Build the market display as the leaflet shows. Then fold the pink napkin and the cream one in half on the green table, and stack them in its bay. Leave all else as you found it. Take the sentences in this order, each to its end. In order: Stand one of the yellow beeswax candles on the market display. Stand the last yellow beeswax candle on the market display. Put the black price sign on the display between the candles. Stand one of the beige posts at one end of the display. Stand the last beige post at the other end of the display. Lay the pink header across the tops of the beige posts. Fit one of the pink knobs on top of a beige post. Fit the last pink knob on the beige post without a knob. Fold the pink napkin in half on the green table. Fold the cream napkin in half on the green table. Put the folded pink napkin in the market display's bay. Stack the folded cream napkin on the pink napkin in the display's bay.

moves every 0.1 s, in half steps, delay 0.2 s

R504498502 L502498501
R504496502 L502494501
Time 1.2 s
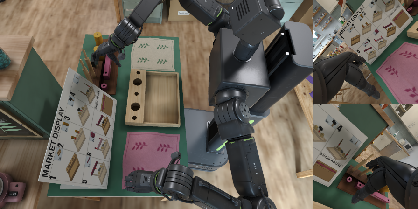C562 R455664385500600500401500514081t513490603i518589604m503590605r489590602l476588586e523612444 L496678271500600500599500486081t513510603i518411604m503410605r489410602l476412586e583667247

R502486501e498488499 L502484501e498486499
R502470501e498472499 L504470502e500470500
R502452501e498454499 L504454502e500452500
R504438502e501442498 L504438502e498442499
R504428502e501438498 L504428502e494438499
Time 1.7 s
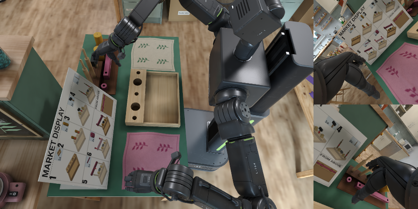C562 R455662385500600500401500514081t513490603i518589604m503590605r489590602l476588586e523609444 L496675271500600500599500486081t513510603i518411604m503410605r489410602l476412586e583664247

R503428504e501438498 L501426503e494436499
R501432503e501438498 L501430503e494436499
R501436503e499440497 L502436501e498438499
R502438501e499442497 L502438501e498440499
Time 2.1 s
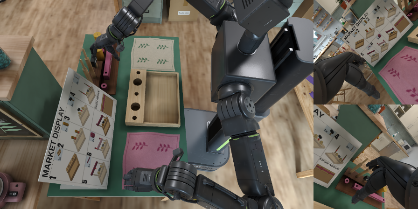C562 R455651385500600500401500514081t513490603i518589604m503590605r489590602l476588586e523600444 L497665271500600500599500486081t513510603i518411604m503410605r489410602l476412586e582654247

R504440502e498444499 L504440502e500440500
R504440502e498444499 L504440502e500442500
R504440502e498442499 L504440502e500440500
R504440502e498442499 L502440501e500440500
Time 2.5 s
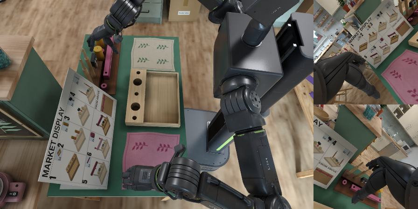C562 R455642385500600500401500514081t513490603i518589604m503590605r489590602l476588586e523591444 L496656271500600500599500486081t513510603i518411604m503410605r489410602l476412586e582645247

R504440502e499440497 L502438501e498440499
R502442501e499442497 L502440501e498442499
R502448501e498444499 L503446504e502444501
R502460501e496452498 L503460504e504450500
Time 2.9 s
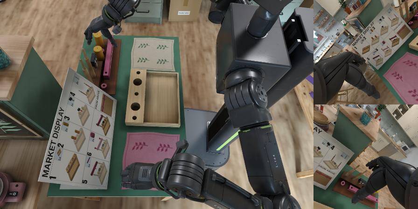C562 R455633385500600500401500514081t513490603i518589604m503590605r489590602l476588586e523581444 L496647271500600500599500486081t513510603i518411604m503410605r489410602l476412586e582636247

R503476504
R503488504
L502494501
hold
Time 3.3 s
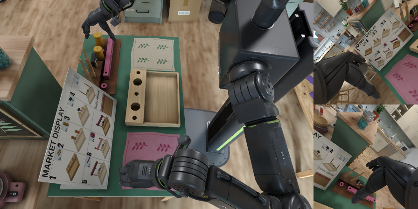C562 R455627385500600500401500514081t513490603i518589604m503590605r489590602l476588586e523575444 L496641271500600500599500486081t513510603i518411604m503410605r489410602l476412586e583630247

hold
hold
B500499502
B503490512
B508476530
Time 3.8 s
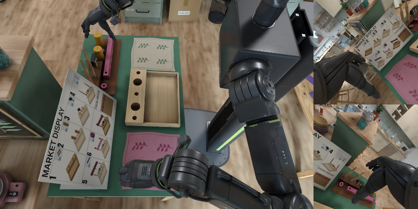C562 R455627385500600500401500514081t513490603i518589604m503590605r489590602l476588586e523575444 L496641271500600500599500486081t513510603i518411604m503410605r489410602l476412586e583630247

B513463547
B515456556
B515456554
B512465544
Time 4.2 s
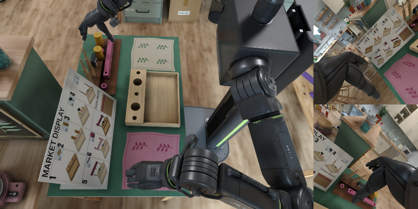C562 R453627382500600500400500504081t513490603i518589604m503590605r489590602l476588586e513575449 L504641273500600500600500496081t513510603i518411604m503410605r489410602l476412586e594629259

R505498491 L504502493 B507480525
hold
hold
hold
